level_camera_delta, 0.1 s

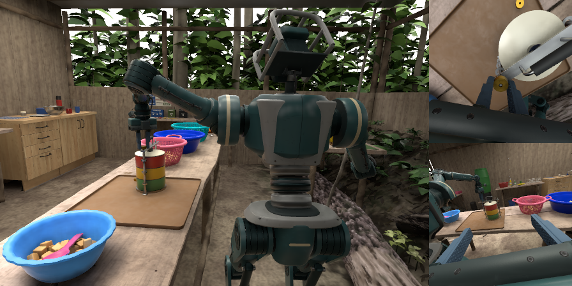R 435 112 1236, -100 7 0, -1 -8 100, 110. L -304 229 1027, 1 100 -1, 82 0 57, 25. Base. Camera 459, 0 20 98, 100 -2 0

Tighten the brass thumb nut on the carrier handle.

R500500501 L499500502501556500475 B500500500
